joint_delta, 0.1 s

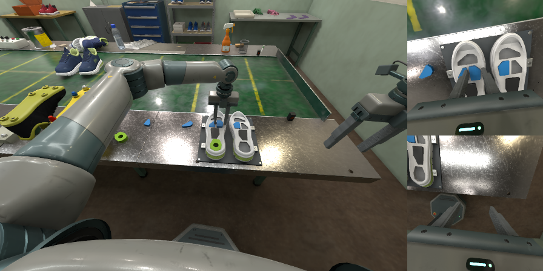R joints -44 110 58 126 -72 91 -129, 440 -393 207, 0 0 -100, 0 -100 0, 88. L joints 91 12 -95 81 -89 85 -108, 653 -4 55, 0 0 -100, 6 -100 0, 40. Torso joints 713. Base. Head 8 49. Camera 132 8 548, 64 9 -76, 14 -99 0

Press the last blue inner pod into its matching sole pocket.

L507503504507506507504500 B500500500 E500500
